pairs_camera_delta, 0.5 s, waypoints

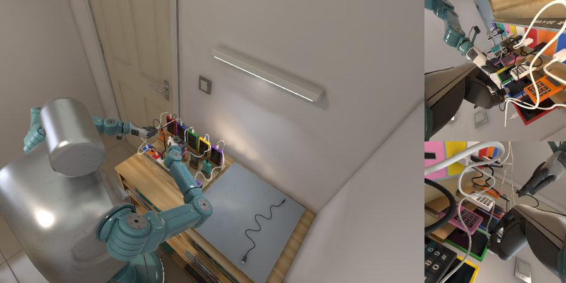R -157 -6 1221, 57 -27 78, -77 -50 39, 0, tips 18 36 106, 19 53 108, 6 46 62. L -318 -68 1225, 58 -30 75, -77 -50 39, 3, tips 16 -34 124, 16 -58 126, 6 -45 63. Base. Camera 1843, 9 -70 -71

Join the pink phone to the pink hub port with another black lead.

R: position x=+0 y=+5 z=+8 rotation rx=+5.8 ry=+3.4 rz=-2.7 grip=+1 thumb thumb_x=+1 thumb_y=+12 thumb_z=-6 index index_x=+2 index_y=-11 index_z=-8 middle middle_x=+0 middle_y=+0 middle_z=+0 | L: position x=+0 y=+0 z=+0 rotation rx=-0.5 ry=-0.5 rz=+0.4 grip=-3 thumb thumb_x=+3 thumb_y=-26 thumb_z=-10 index index_x=+4 index_y=+25 index_z=-12 middle middle_x=+0 middle_y=+0 middle_z=+1 | base forward=+0 left=+0 turn_left=+0.0
